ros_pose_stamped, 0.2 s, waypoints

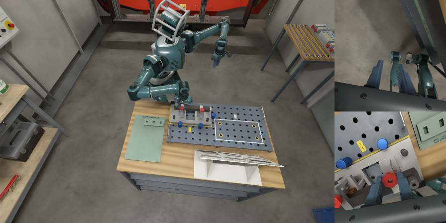R 403 -298 1001, 0 0 -100, -91 -41 0, 29. L 349 214 1029, 0 0 -100, -14 -99 0, 30. Base. Camera 792 -849 1915, -40 41 -82, 74 67 -3
right_pose: {position: {x: 0.4032, y: -0.2982, z: 1.0014}, orientation: {x: -0.839, y: 0.544, z: 0.001, w: 0.000}}
right_gripper: {position: 0.0286}
left_pose: {position: {x: 0.3491, y: 0.2144, z: 1.0286}, orientation: {x: -0.998, y: 0.068, z: -0.002, w: 0.001}}
left_gripper: {position: 0.0297}
base: {forward: 0.0000, left: 0.0000, turn_left: 0.000}

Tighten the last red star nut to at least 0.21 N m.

right_pose: {position: {x: 0.4034, y: -0.2980, z: 1.0016}, orientation: {x: -0.679, y: 0.734, z: 0.001, w: 0.001}}
right_gripper: {position: 0.0000}
left_pose: {position: {x: 0.3493, y: 0.2147, z: 1.0283}, orientation: {x: -0.998, y: 0.068, z: 0.000, w: 0.000}}
base: {forward: 0.0000, left: 0.0002, turn_left: 0.000}
